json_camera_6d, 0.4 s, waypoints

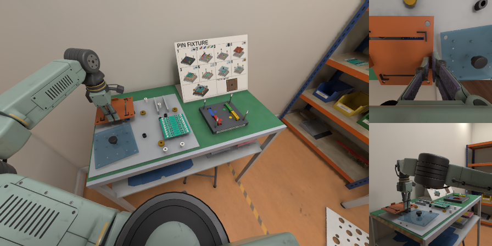R -317 -30 610, 0 67 74, 31 71 -64, 5. Base. Camera 503, 0 -67 -74
{"arm": {"position": [-0.317, -0.030, 0.610], "rotation": [0.950, -0.231, 0.209, 0.311, 0.706, -0.637], "gripper": 0.005}, "base": [0.000, 0.000, 0.000]}

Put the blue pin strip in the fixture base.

{"arm": {"position": [-0.272, -0.071, 0.597], "rotation": [0.951, -0.229, 0.208, 0.309, 0.710, -0.633], "gripper": 0.000}, "base": [0.000, 0.000, 0.000]}
